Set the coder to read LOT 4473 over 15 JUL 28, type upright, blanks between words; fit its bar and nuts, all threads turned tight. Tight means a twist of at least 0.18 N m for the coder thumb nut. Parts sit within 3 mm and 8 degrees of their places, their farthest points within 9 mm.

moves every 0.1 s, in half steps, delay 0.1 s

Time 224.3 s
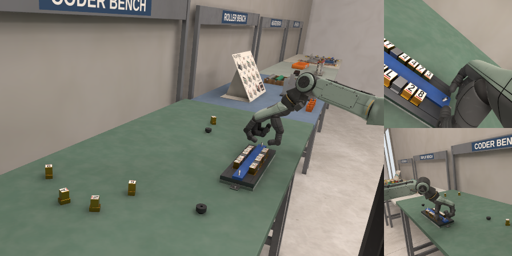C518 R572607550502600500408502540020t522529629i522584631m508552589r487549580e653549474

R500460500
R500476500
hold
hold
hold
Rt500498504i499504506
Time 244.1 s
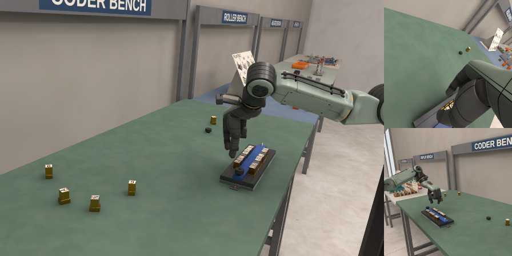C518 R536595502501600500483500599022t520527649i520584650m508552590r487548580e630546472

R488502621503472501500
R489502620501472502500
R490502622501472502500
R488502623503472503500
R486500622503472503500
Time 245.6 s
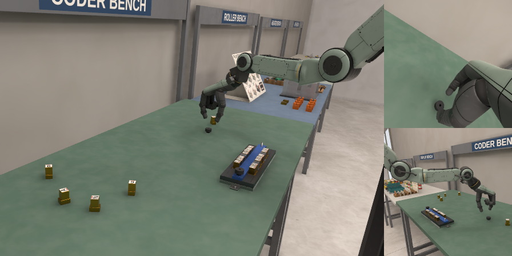C518 R527600596500600500420500559022t520527649i520584650m508552590r487548580e612529517

R500538509
hold
R497502499
hold
Rt500502500
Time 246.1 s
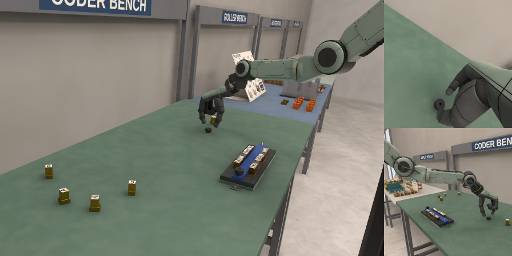C518 R527606598500600500419500558022t520527649i520584650m508552590r487548580e609524522

R498510496500498500500t500505500i500497500
R498528495t499506500i500496500
R498532496t499506500i500496500
R499526498t500505500i501496500
R499516498500500500500i500496500
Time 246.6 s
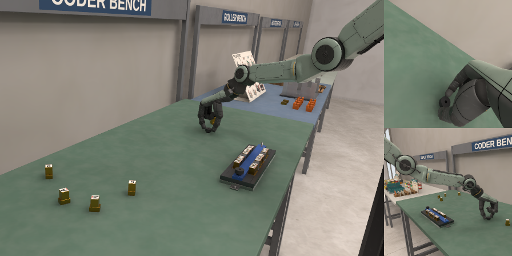C518 R527611597500600500418500557013t519534649i520581650m508552589r487548580e608522524

Ri500496500
Rt500505499i500496499m500500499r500500499
Rt501511497i501491498m500500497r500500497
R500492500t501515495i502487496m500500496r500500496
R501476502t501513496i502489497m500500496r500500496
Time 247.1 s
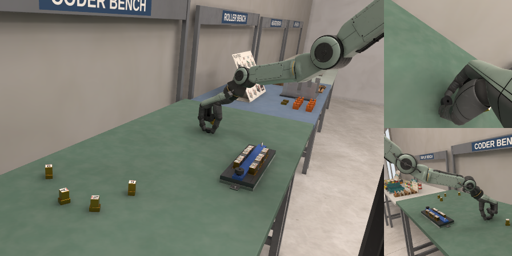C518 R527612597500600500418500557007t520538648i521577650m508553587r487548577e607521524

R502454499t501511497m500500496r500500497
R503436497500498500500m500500496r500500497
R516440482500488500500i501488497m500500496r500500497
R537460460499474498500i501489497m500500496r500501497
R552476444499466498500m500500496r500501497
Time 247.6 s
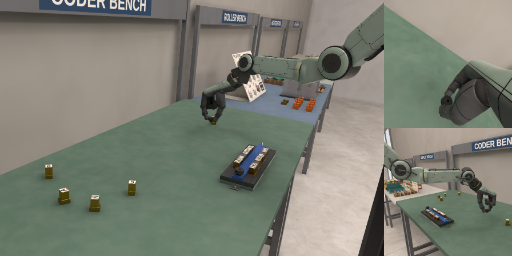C518 R529599594500600501415500552007t520538648i521577650m508553581r487549573e612528519

R567486429498456501500t501510498i502490498m500500497r500501497
R580496415498446501500m500501497r500501497
R586502408497442499500t501509498i501491498
R586502408497440499500t501507498i501493498r500501498
R583502411497442499500t500505499i500495499r500501499
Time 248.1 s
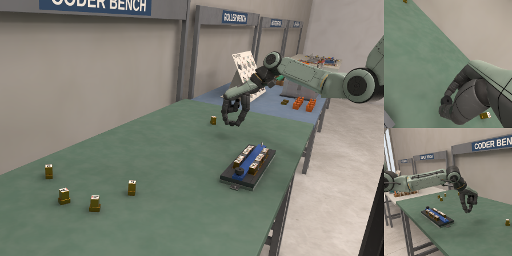C518 R549596572500600501400499508008t520538649i521577650m508554576r487550568e629540506

R579502415497444499500t500503499i500496499m500500501r500501501
R571502423497450497500i500497499m500500503r500500503
R562504433497458497500t500502499i500497499m500499504r500499504
R546512449497468499500m500499504r500499504
R531518467497478499500t501506499i501494499r500499502
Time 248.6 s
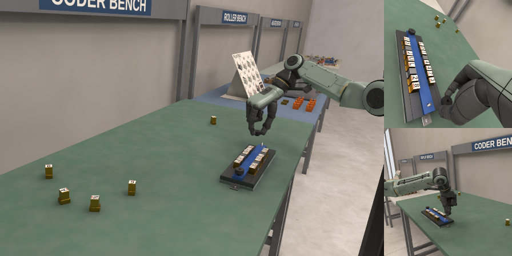C518 R569597551499600501407500463009t519537648i520578650m508553579r487550571e640546495

R517514484497488497500t501510498i501490498m500501500r500500499
R505506496t501512497i502488497m500501497r500501497
Rt501510497i502489497
R500500500500498500500t500508498i501492498m500501497r500501497
Rt501506498i501493498
